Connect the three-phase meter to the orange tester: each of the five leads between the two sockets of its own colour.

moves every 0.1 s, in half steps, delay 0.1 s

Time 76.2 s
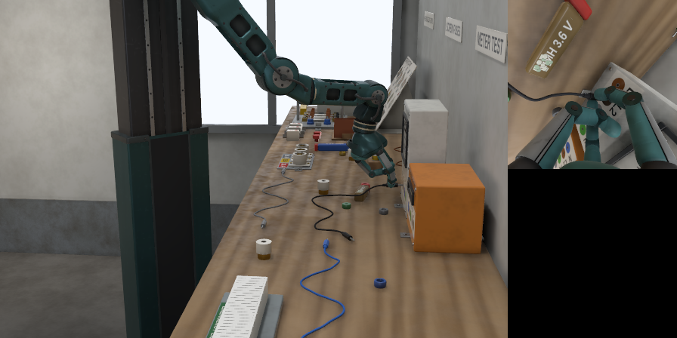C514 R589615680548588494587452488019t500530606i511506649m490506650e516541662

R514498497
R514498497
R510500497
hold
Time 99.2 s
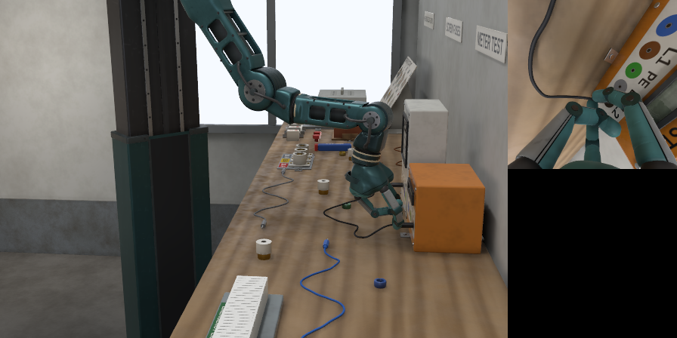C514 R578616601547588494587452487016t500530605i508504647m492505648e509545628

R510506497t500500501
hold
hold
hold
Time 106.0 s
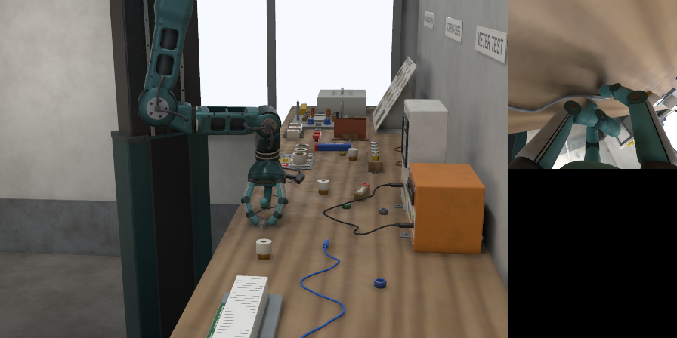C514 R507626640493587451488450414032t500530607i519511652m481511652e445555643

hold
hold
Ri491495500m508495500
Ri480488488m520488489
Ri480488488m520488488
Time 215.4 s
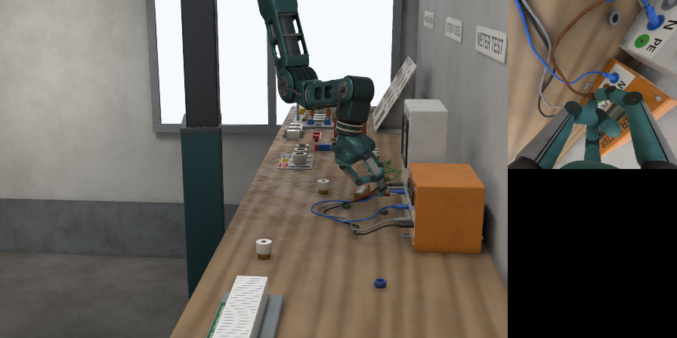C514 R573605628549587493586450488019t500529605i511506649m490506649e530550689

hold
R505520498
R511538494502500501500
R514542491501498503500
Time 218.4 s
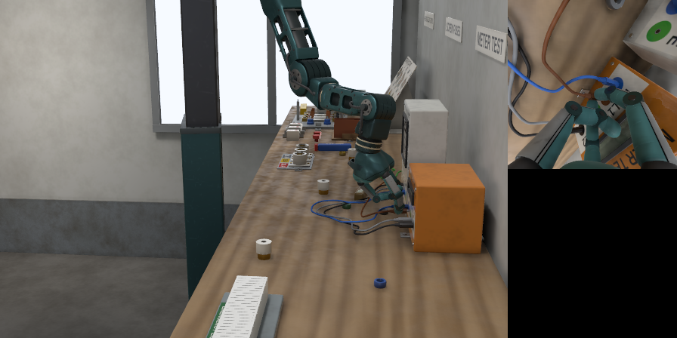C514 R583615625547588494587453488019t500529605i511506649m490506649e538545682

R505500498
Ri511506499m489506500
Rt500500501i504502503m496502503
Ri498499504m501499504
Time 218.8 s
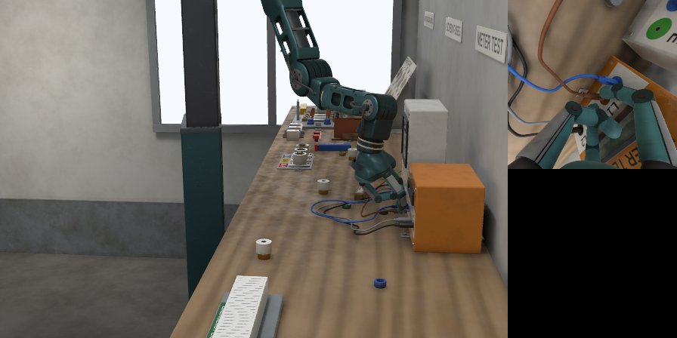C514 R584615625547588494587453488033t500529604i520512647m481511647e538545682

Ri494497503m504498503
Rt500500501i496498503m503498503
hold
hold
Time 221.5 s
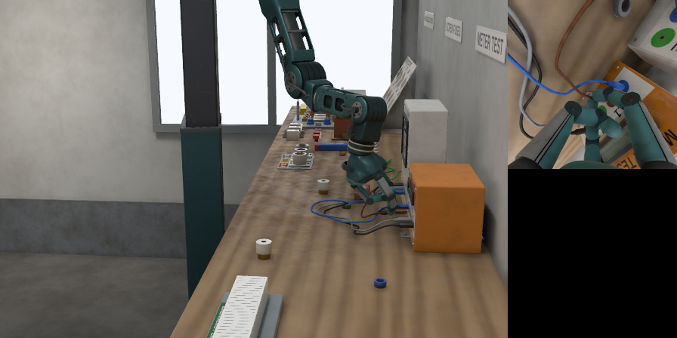C514 R579617626548587494586451487015t500529605i508505648m492504648e535547684

R551498490497498497500
R546500493
R546500493
R544500492t500500499
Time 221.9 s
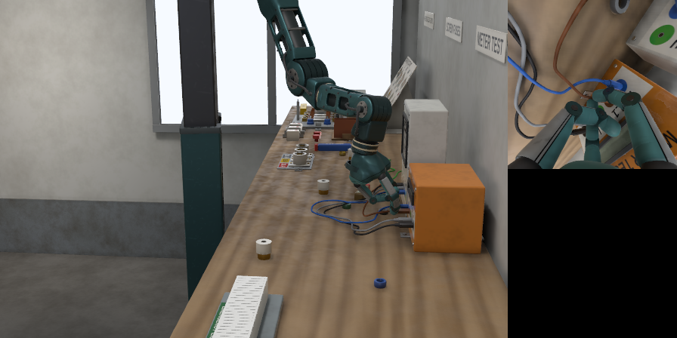C514 R581616626547588494587452487015t500529607i508505647m492505648e537545682

R528500494
R514500497
R505500498
R500500500
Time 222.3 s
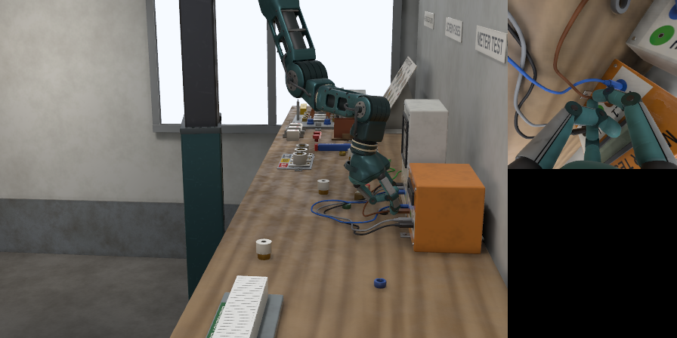C514 R581616626548587494586451488015t500529606i508505648m492505648e536546683

R498500499
Rt500500501
hold
R498500499
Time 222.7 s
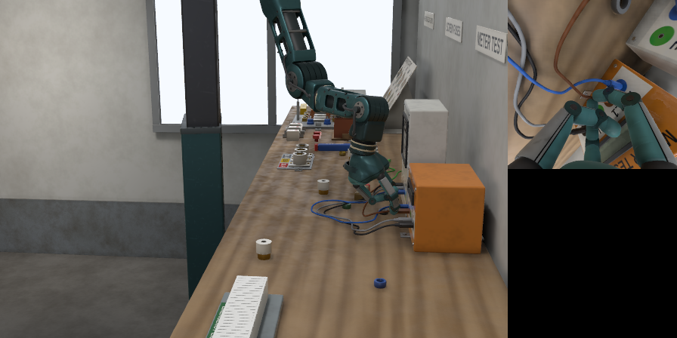C514 R581616626549587494586450489015t500529606i508505648m492505648e535547684

hold
R498500499t500500499
Ri498499496m502499497
R498500499i510506499m490506499
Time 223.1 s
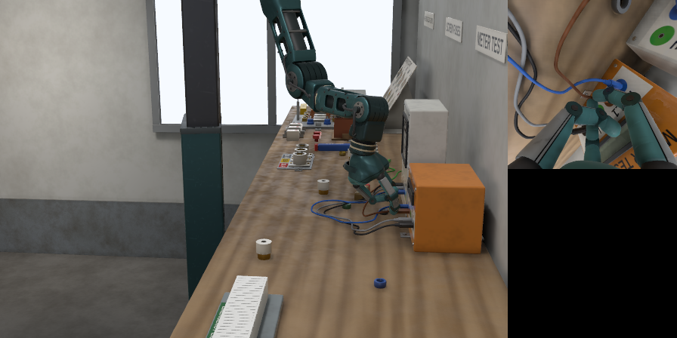C514 R581616625549587494586450489015t500529606i508505648m492504648e535547684

R500500500
Ri510506498m490506498
Rt500500501i508504502m492505503
Ri503502505m496502505
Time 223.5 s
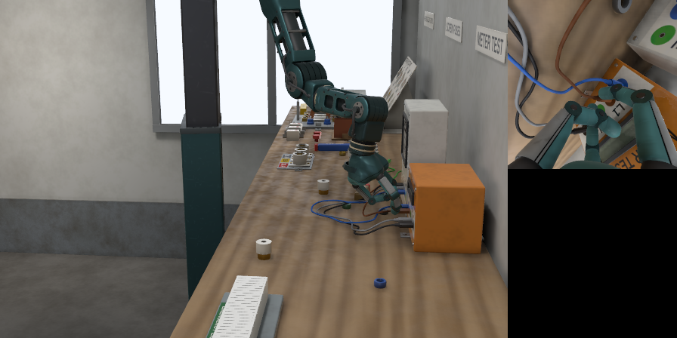C514 R580616625549587494586450488031t500529606i518511646m482510646e535547684

R499500502i498499504m501499504
Ri497498503m502499503
Ri494497503
Ri499499503
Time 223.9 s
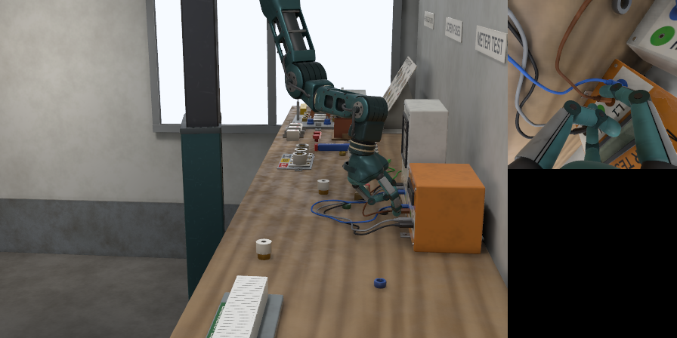C514 R580616625549587494586450488032t500529606i518511651m481511651e535547684

Ri500500501
hold
Ri503502499
R500496500
R497476507i504502499
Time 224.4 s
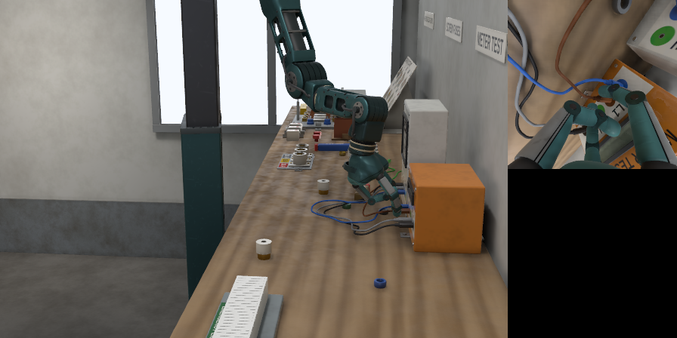C514 R580616625549587494586450488031t500529607i517510652m481511652e535547684

R493454517498498499500i502501500
R496442537494486498500i500500501
R502440559491472494500i499499501
R507452578488466493500
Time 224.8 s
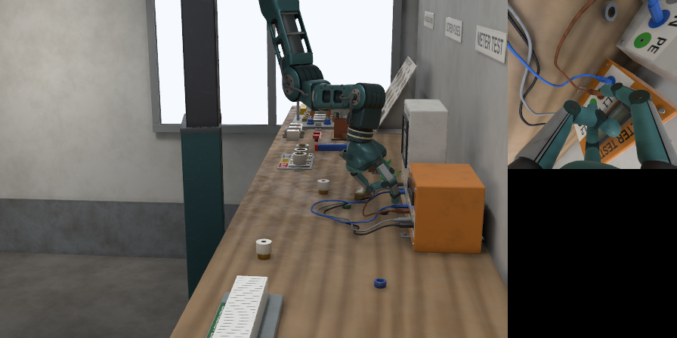C514 R580608629550586494586450493034t500529606i520512652m481511652e533550689

R507468589488466493500
R506484597491464494500
R502496602494462498500
R500508603498462499500
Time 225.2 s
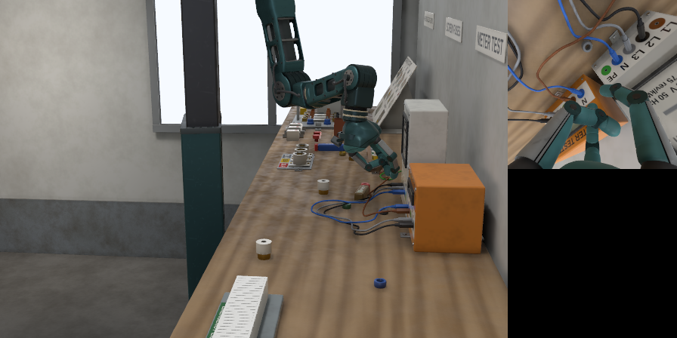C514 R581600648555584500582446519033t500529607i519511653m481511652e526556704

R499514601502464501500
R500514601501464503500
R500510603499462502500
R502504602499462497500
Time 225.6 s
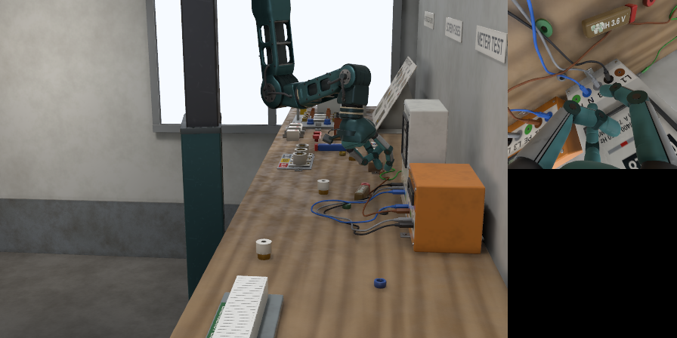C514 R581602671552584514574448541033t500529606i519511653m481511652e519558716

R505498601500464496500
R507490602498464495500
R511484601498464495500
R515482598500464494500
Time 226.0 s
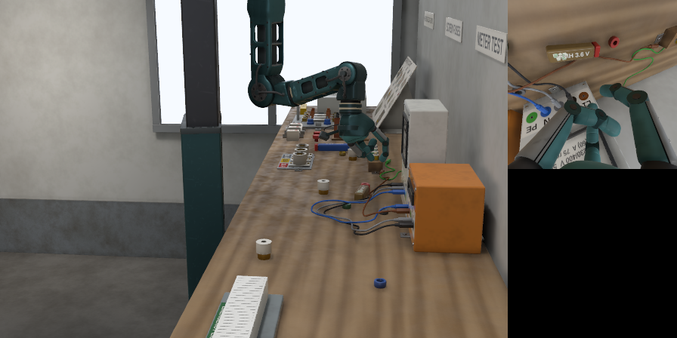C514 R581602694547584527559447562033t500529606i519511653m481511652e510558724

R519486598501464496500
R525500598503464499500
R531512596503464503500
R532522588504466510500
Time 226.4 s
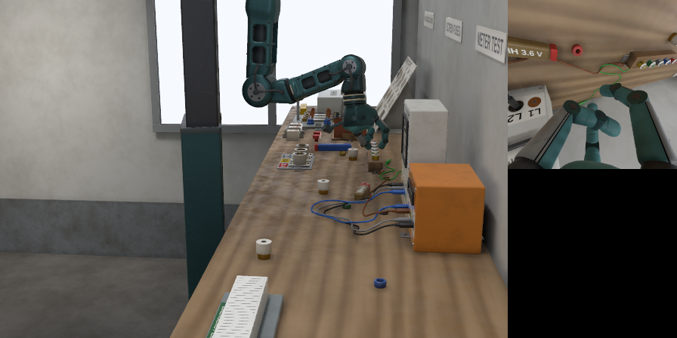C514 R585599716540583538539447575033t500529606i519511653m481511652e507558723

R533532580504468517500
R535538574501468518500
R536542571500468517500
R532540560500472511500
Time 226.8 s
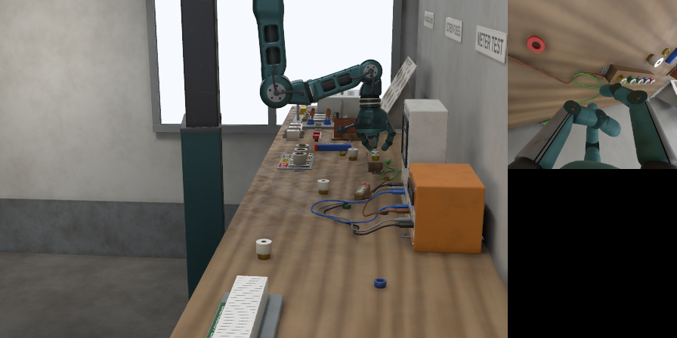C514 R591606735520586548524449582033t500529606i519511653m481511652e519558721

R526534549500478504500
R515524532501486503500
R507512516500494500500
R502504505501498498500
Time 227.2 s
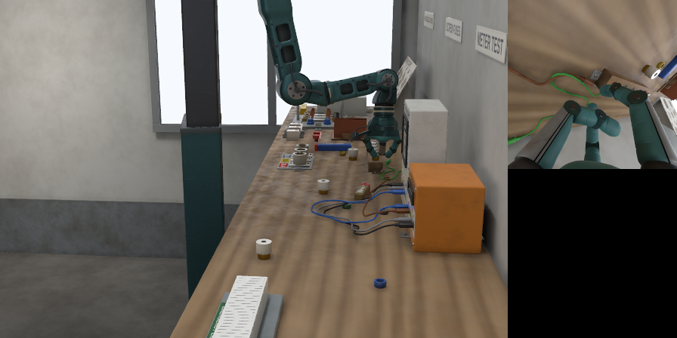C514 R597614746506587550513450586033t500529607i519511653m481511652e530557723

hold
hold
hold
hold
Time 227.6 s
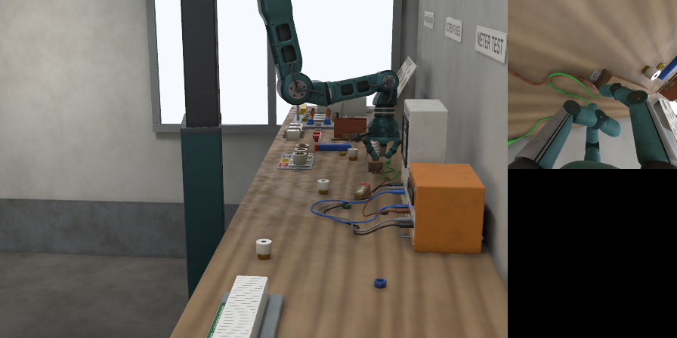C514 R597614747507586550512450586033t500529606i519511653m481511652e530557723

hold
R524504510499502493500
R547510517497506486500
R540518514497510481500
R521526506497512481500
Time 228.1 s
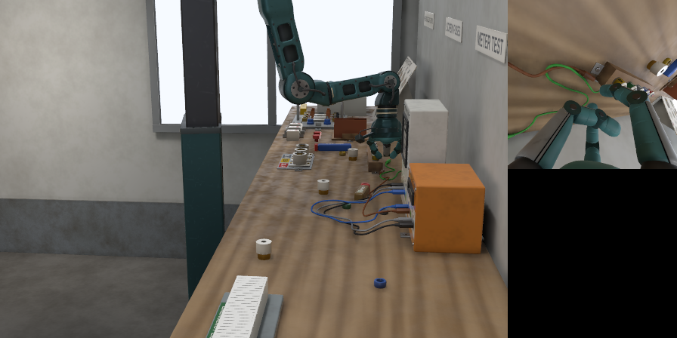C514 R602615749512586549511450586033t500529606i519511653m481511652e532556724

R510530502498508488500
R504530500
R503526499
R504522500
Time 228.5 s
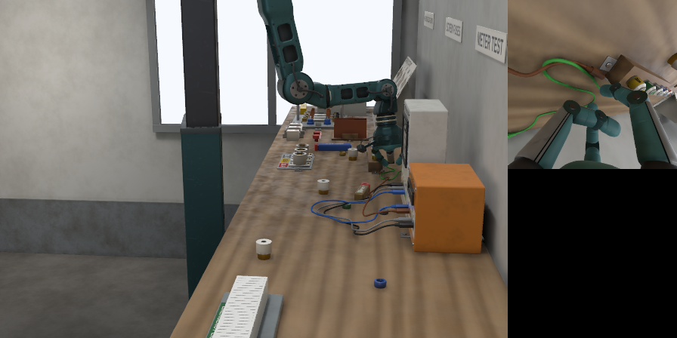C514 R606621749522586547511450586033t500529606i519511653m481511652e531557724

R505518498
R507512499
R510506496
R517502494
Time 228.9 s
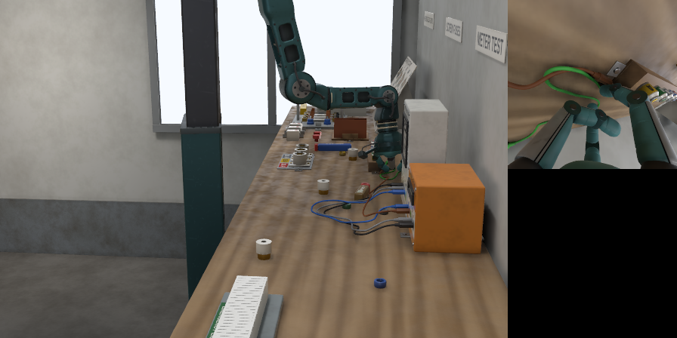C514 R607625749522586547511450586033t500529606i519511652m481511652e532556725

R525500493
R528500490
R529500488
R526500489
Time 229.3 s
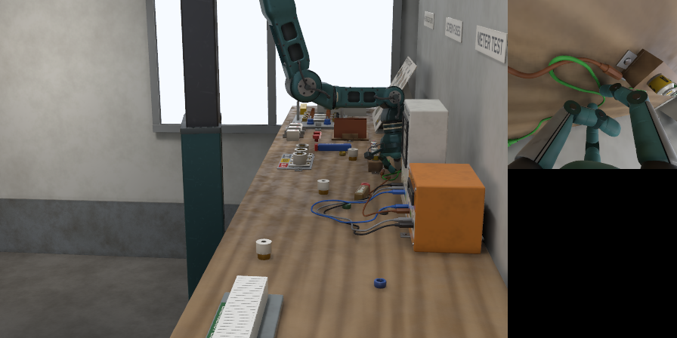C514 R611626747522586547511450586033t500529607i519511653m481511652e537555725

R518498492
R508492497
R496478499499500504500
R485466500501500509500
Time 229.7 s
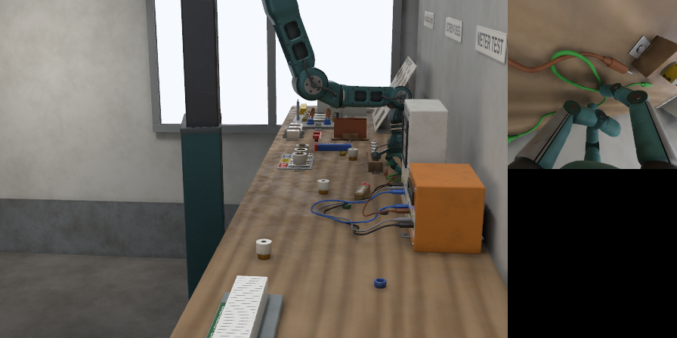C514 R615625746522586547511450586033t500529606i519511653m481511652e541554725

R462460502502500512500
R442460505504500512500
R426470512504500512500
R426484513504500512500
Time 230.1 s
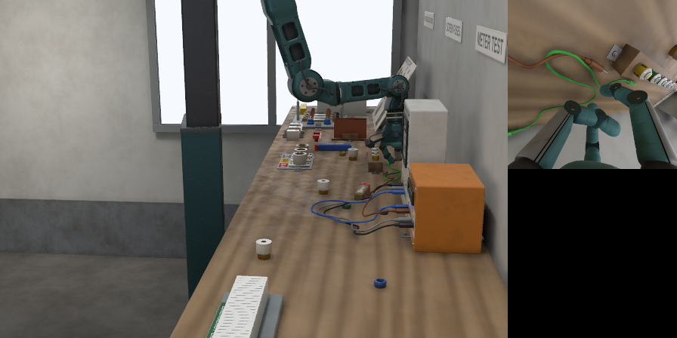C514 R608617746516587548515450585033t500529607i519511653m481511652e536555724

R453494509503500510500
hold
hold
R503500499500500500500
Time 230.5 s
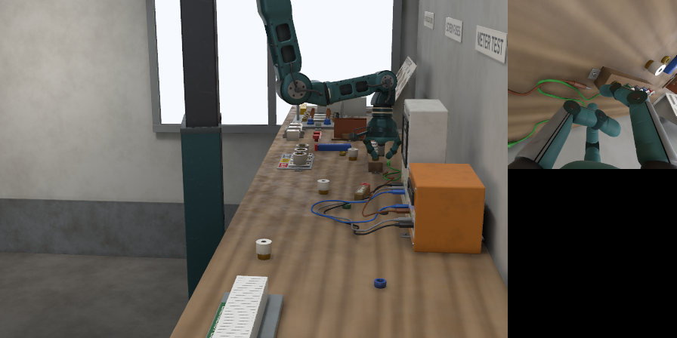C514 R597615748511587549519450585033t500529606i519511653m481511652e530557724

R500500500
hold
hold
hold
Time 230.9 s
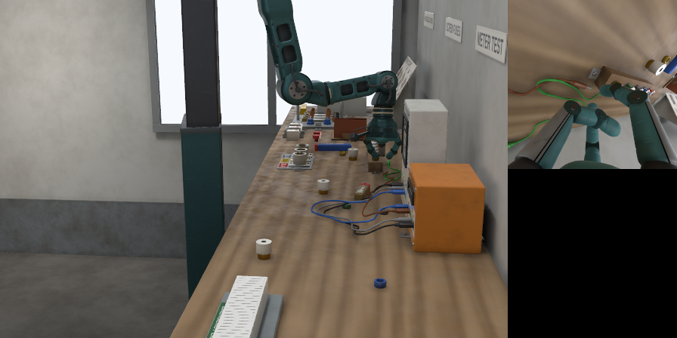C514 R597615748511587549519450585033t500529606i519511653m481511652e530557724

R504506500500496500500
R507514499500490500500
R508520497500488500500
R508522497500486500500
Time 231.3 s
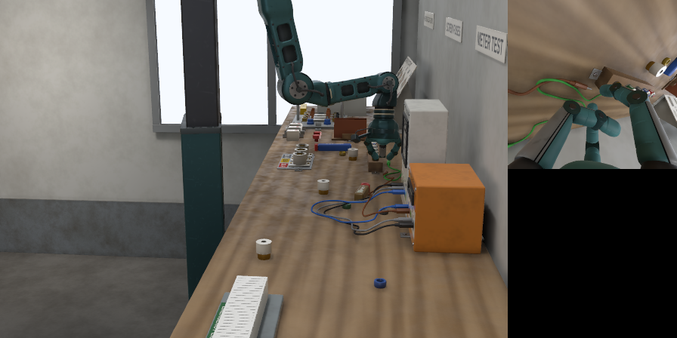C514 R598616748509587549516450585033t500529606i519511653m481511652e531557724

R509522495500486500500
R510522496500486500500
R507526499500490500500
R502528501
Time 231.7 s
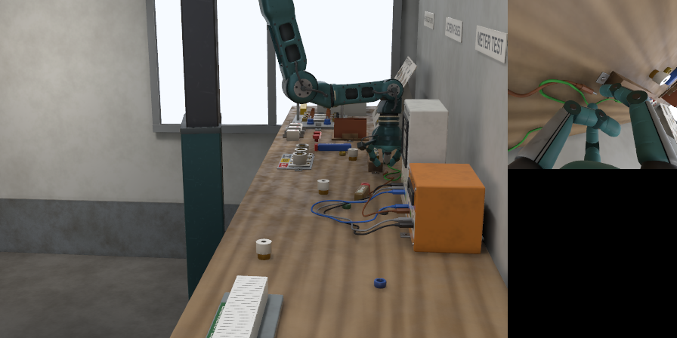C514 R600621747503586550507450586033t500529606i519511653m481511652e534556724

R500522500
R500514500
R500506500
R500502500
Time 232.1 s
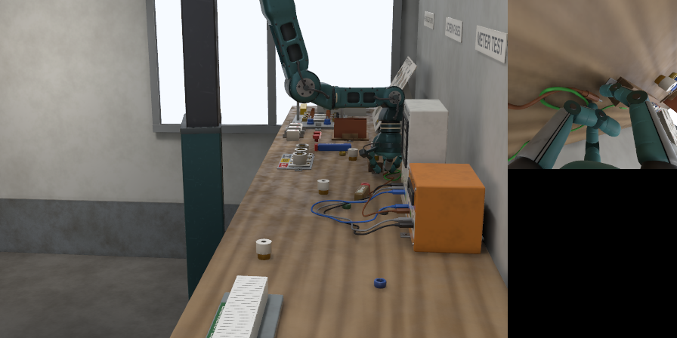C514 R600626747502586550505450586033t500529607i519511653m481511652e535555724

hold
hold
hold
hold
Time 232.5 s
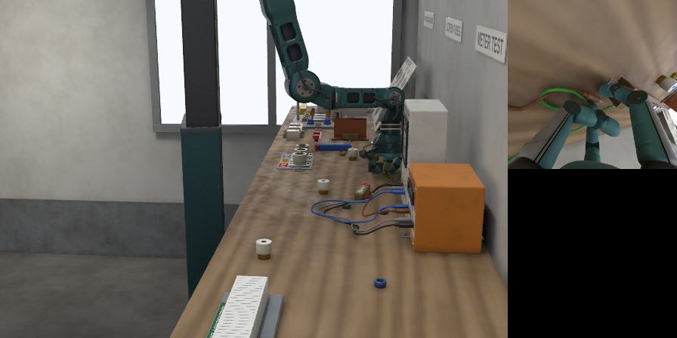C514 R600626747503587550505450586033t500529606i519511653m481511652e535555724

hold
R503500499
R505500498
R505500498
hold
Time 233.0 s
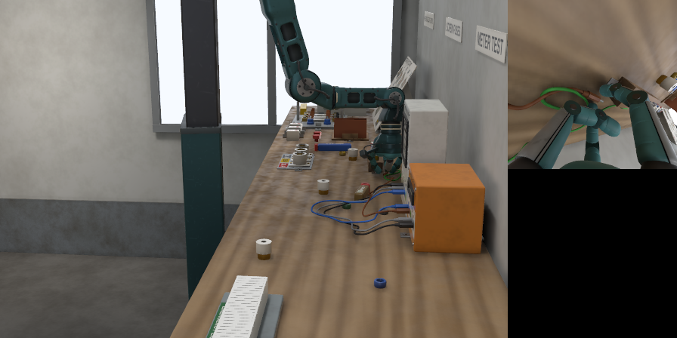C514 R601626747503587550505450586033t500529606i519511653m481511652e536555724

R502500501
hold
hold
hold
Ri491495500m509495501
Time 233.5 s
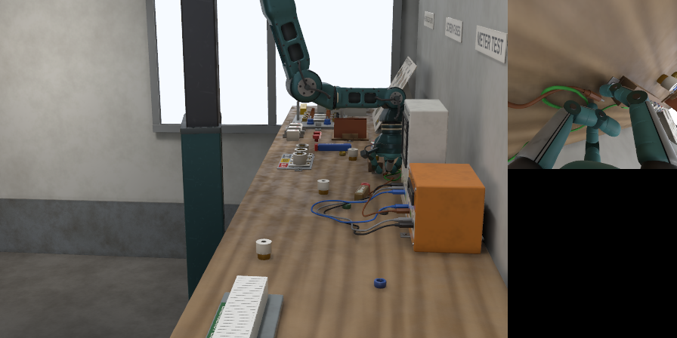C514 R601626747502587550505450586032t500529607i519511653m481511652e536555724

Ri480488489m520488488
Ri480488488m520488488
Ri480489486m520489486
Ri481489486m519489486
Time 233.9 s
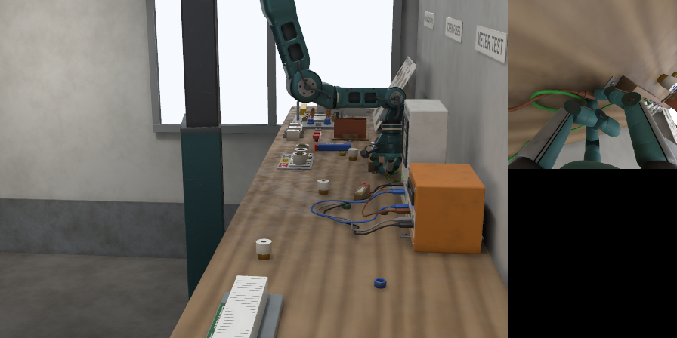C514 R601626747503587550505450586019t500529606i510506649m490506649e536555724

hold
hold
Rt500500499
hold
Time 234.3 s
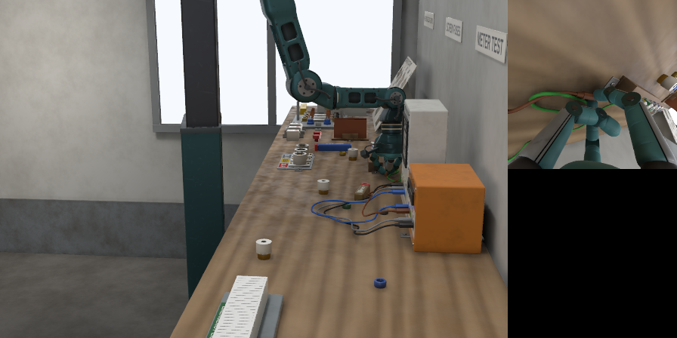C514 R601626747503586550505450586018t500529606i509505649m490506649e536555724

hold
hold
hold
hold
R500490500
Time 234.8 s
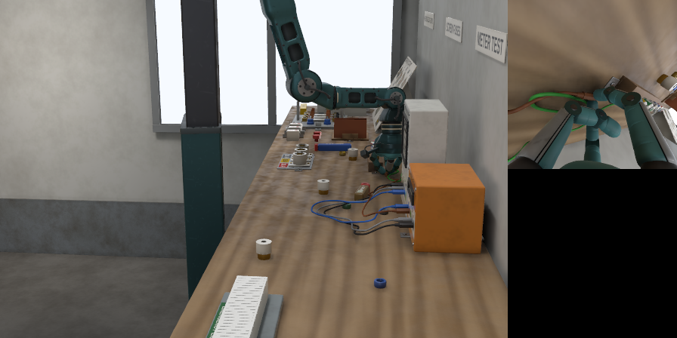C514 R601626747503586550505450586018t500529605i509505649m490506649e536555724

R500476500
R500462500
R500454500
R498460499
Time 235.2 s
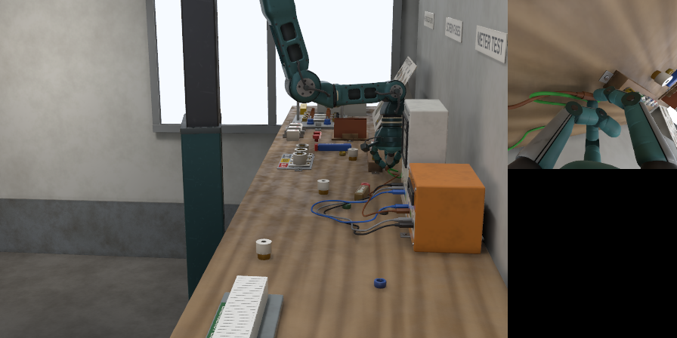C514 R601620747503587550505450586018t500529606i509505649m490506649e535555724

R500470500
R500484500
hold
hold
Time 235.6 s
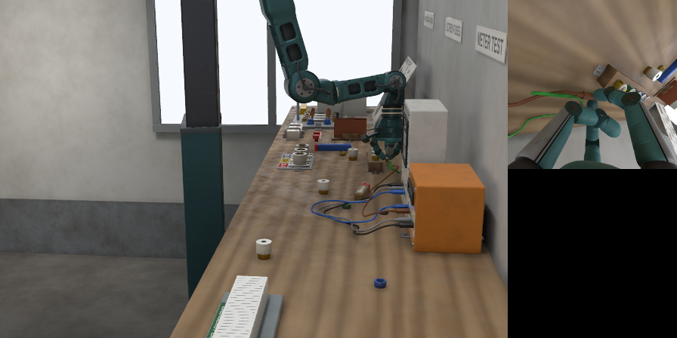C514 R601615747503587550505450586018t500529605i509505649m490506649e535556724

hold
R495494491500508500500
R487486480501516498500
R476482469501526498500
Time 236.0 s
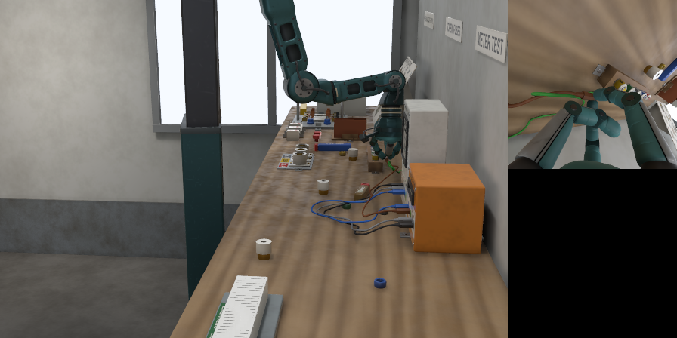C514 R600614746505587550509450586018t500529606i509505649m490506649e534556724

R470482462503532499500
R467484459503534499500
R466486456501536498500
R468490457501536496500
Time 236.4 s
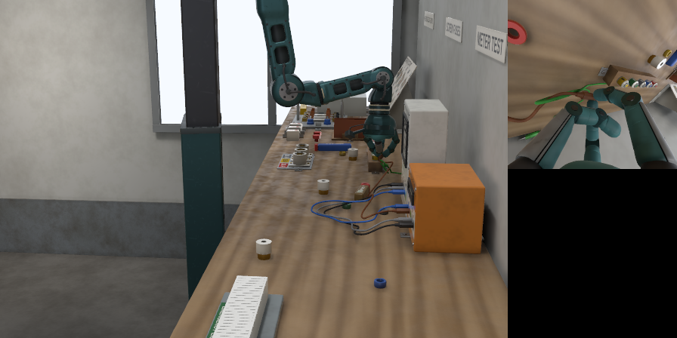C514 R594610737518586548528448581018t500529606i509505649m490506649e525558721

R467494459501534496500
R467498459501534498500
R468498457501536498500
R470498456503536499500
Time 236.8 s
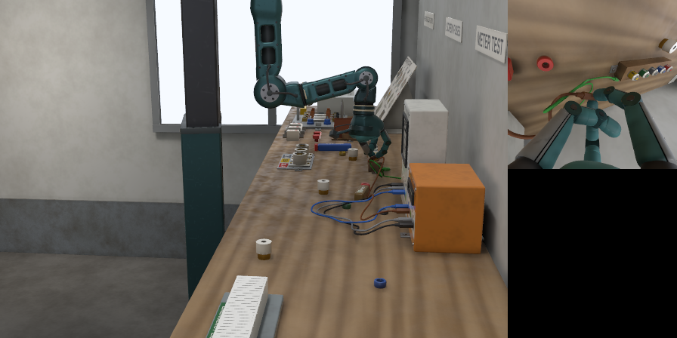C514 R587609727532585542547447570018t500529605i509505649m490506649e513558721

R471498454503534499500
R475498455501534498500
R477498454500536500500
R480498453500536500500
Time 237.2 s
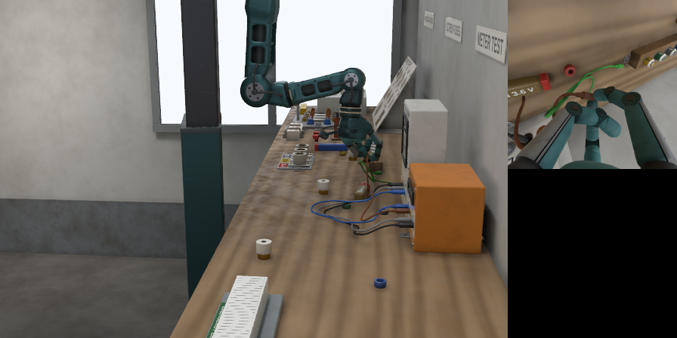C514 R582608717544583533563445554018t500529606i509505649m490506649e505558723

R483498452501536498500
R484498453499536497500
R487498452499534497500
R493496452499534497500
